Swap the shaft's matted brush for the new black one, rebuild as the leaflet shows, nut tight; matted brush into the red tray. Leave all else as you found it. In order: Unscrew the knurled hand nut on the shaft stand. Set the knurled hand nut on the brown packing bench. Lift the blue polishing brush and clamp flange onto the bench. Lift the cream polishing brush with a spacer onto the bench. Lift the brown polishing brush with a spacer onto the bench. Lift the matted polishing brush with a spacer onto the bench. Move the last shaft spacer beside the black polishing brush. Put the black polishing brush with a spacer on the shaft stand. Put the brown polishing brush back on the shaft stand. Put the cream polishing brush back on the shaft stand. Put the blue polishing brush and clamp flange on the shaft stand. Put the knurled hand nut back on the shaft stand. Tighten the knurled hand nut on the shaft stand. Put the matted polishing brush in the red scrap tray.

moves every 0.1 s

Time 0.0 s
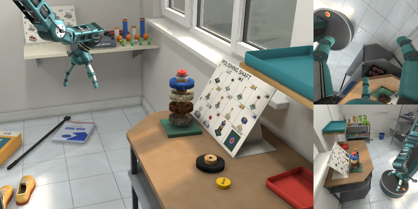C523 R414650659500600500594500534148t500416653i573542653m427542653e399578609

hold
R501500501501498499500t500506500i495497500m505497500
R502500503502495498500t500512500i490494500m510494500
R502501505504491497500t500511500i490494500m510494500
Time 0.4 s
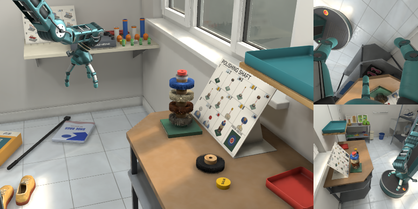C523 R415650660502600502592498539134t500424653i565538653m435538653e398578609

R504501507506486496500t500509500i491495500m509495500
R504501508507484495500t500506500i491495500m509495500
R504500509507483495500t500505500i491495500m509495500
R503499509506483495500t500505500i491495500m509495500
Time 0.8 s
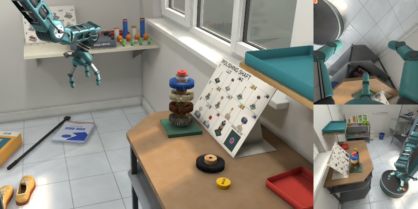C523 R417651664507599513580487558113t500433653i555532653m445532653e397579609

R503498509506482495500t500507500i491495500m509495500
R502498508505482495500t500508500i491495500m510495500
R502498508505482496500t500508500i490494500m510494500
R501497508505482496500t500508500i490494500m510494500
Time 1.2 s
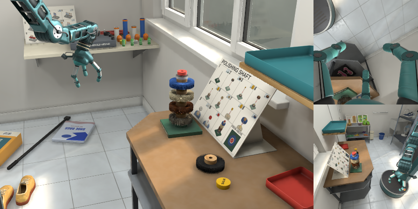C523 R418650667508597522562477575090t500442653i544526653m456525653e395579609

R501496508504482496500t500508500i490494500m510494500
R501496507504482496500t500508500i490494500m510494500
R501495507504482496500t500508500i495497500m505497500
R500496506503482496500t500511500i495497500m505497500
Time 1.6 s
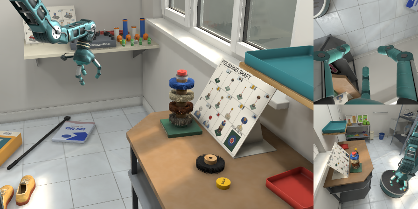C523 R418648670507595530539470587069t500452653i535520653m466520653e394580609

R499495506502482496500t500512500
R499494506502482496500t500503499i494497498m506497498
R499494505501482496500t500513497i481489494m518489494
R499494504501481497500t500502500i498499500m502499500
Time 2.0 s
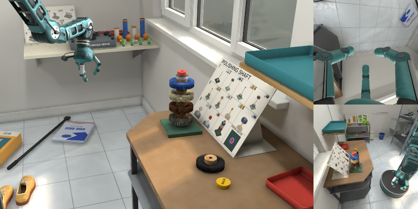C523 R418646673504594533516467593052t500461652i528516651m472516651e392580609

R499493504501481497500t500511498i491495497m509495497
R499493503500482497500t500498501i509505502m491505502
R499492503500482496500i507504502m493504502
R500492503499481496500
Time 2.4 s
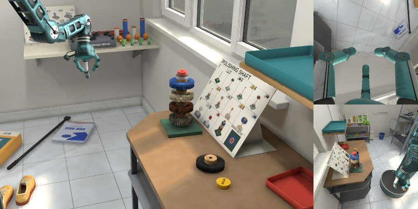C523 R417642674498594534485466593052t500465652i529517652m471517652e391580610

R500492502499481496500
R500490501498482497500
R500490500498482497500
R501489501498482496500
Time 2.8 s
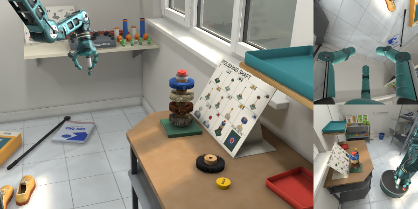C523 R417638675494595530459470586055t500464652i531518653m469518653e390580610

R501489500497482496500
R502488500496482496500
R503487499496481497500
R504486499496481497500
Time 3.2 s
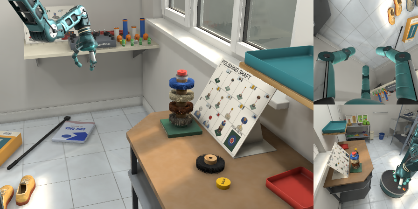C523 R418634674492597524439476576055t500464652i531518653m469518653e390579611

R504484499496482496500
R505483499495483496500
R506481498495482496500
R508480498495482496500
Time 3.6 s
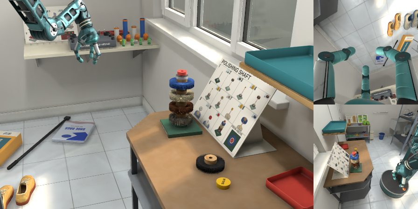C523 R420627673492598516420484558055t500464652i531518653m469518653e390578613

R509478498495482496500
R510475499494483496500
R512471499494483496500
R513468500495483495500
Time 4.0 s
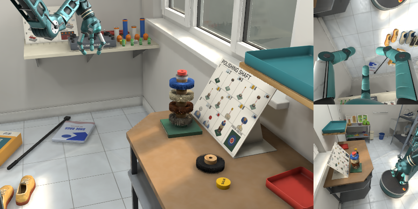C523 R425615673495600505406494534055t500464652i531518653m469518653e390576616

R515466501495483495500
R513470501496487497500
R510478501498491498500
R506489500499495499500
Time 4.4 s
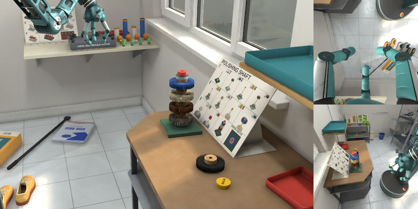C523 R430604673500600500402500518055t500464652i531518653m469518653e392573619

R503496500
hold
hold
B500500499
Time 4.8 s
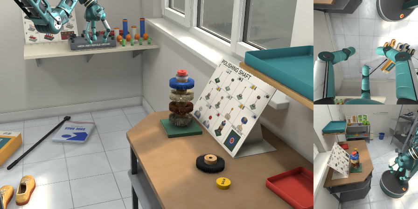C523 R430604673500600500401500517055t500464652i531518653m469518653e393573619

B500500491
B500500478
B500500462
R501499499 B500500448
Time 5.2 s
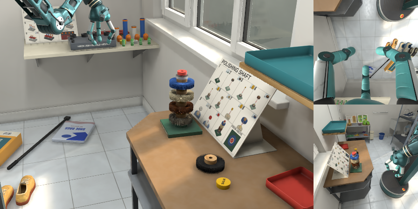C523 R436604669500600500403500523055t500464652i531518653m469518653e396573617

R502499498 B500500437
B500500429
B500500425
B500500424
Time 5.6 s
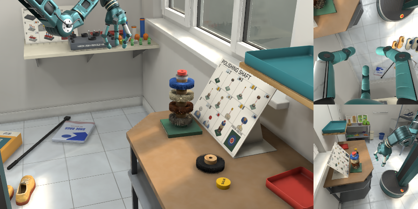C523 R459603647500600500410500544055t500464652i531518653m469518653e407573608

B500500426
B500500432
B500500441
B500500452
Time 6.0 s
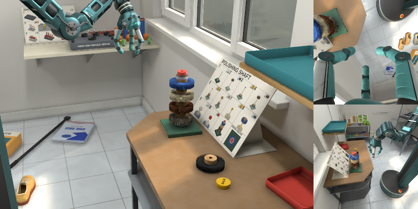C523 R472603628499600500419500558055t500464652i531518653m469518653e415573597

R499500501 B500500466
B500500481
B503500494
R499500502 B513500500
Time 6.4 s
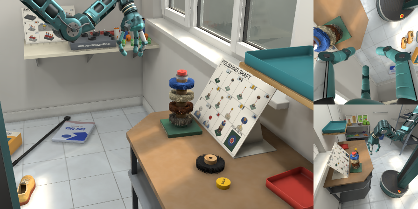C523 R477603620500600500423500564055t500464652i531518653m469518653e418573593

B528500502
B542500501
B553500501
B560500501
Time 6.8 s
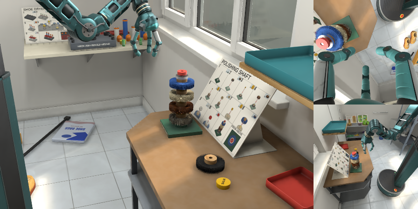C523 R495603618500600500423500564055t500464652i531518653m469518653e433573590

B563500501
B561500501
B555500500
B546500500
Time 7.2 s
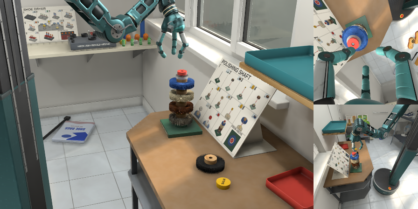C523 R519604614499600500423499564055t500464652i531518653m469518653e458573587

B535500500
B520500500
hold
hold
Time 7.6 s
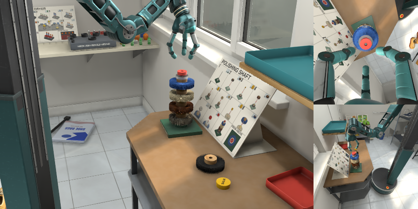C523 R527604613499600500423499564055t500464652i531518653m469518653e467573585

hold
hold
hold
hold
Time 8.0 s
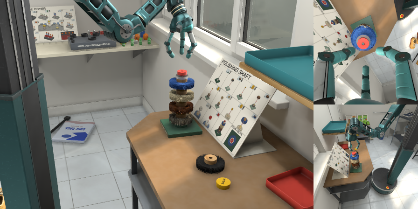C523 R526603613500600500423500563055t500464652i531518653m469518653e467573585

R502504499500503500500t500501500i498499499m502499499
R500506499500506500500t500504499i493496498m507496498
R499511498500511500500t500502500i499499500m501499500
R501515497500515500500t500503499i496498499m504498499
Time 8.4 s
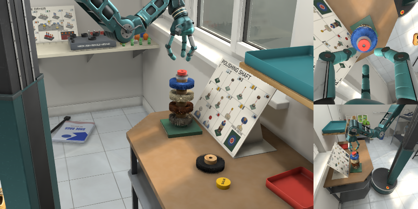C523 R526607613500600500430500572048t500466652i527516652m473516652e467573585

R503519496500517500500t500499501i503502501m497502501
R505519496500517500500
R504519496500516500500t500499501
R502518496500515500500
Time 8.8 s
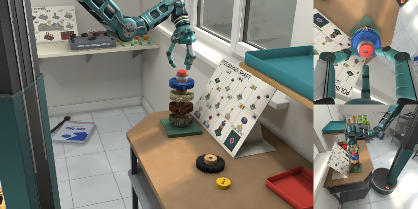C523 R528615611499600500449500586052t500466653i530517652m470517652e469571585

R500516497500512500500
R500513498500507500500
R501511500500503500500
R501509500
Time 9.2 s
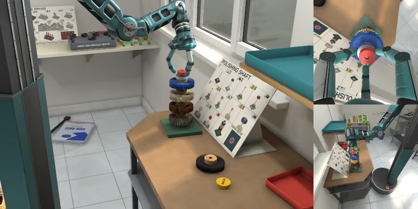C523 R528620610499600500458500591052t500466653i530517653m470517653e470571585

R500505500
hold
hold
Rt500503500i497499500m503499500
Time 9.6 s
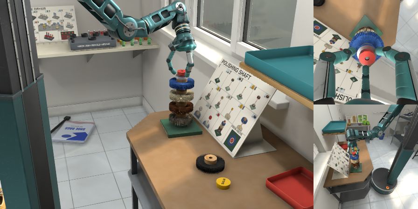C523 R528621610499600500458500591052t500466653i530517653m470517653e470571585

R500500500t500509500i493496500m507496500
Rt500512500i489494500m511494500
Rt500512500i489494500m511494500
Rt500503498i495497498m504498498
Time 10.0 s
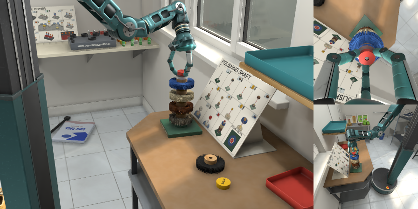C523 R528621610499600500458500591034t500476653i524514654m478513653e470571585

Rt500510494i484491491m513492492
Rt500519489i472484482m525486483
Rt500517492i475486486m522487487
R501499500500498500500t500516492i475486486
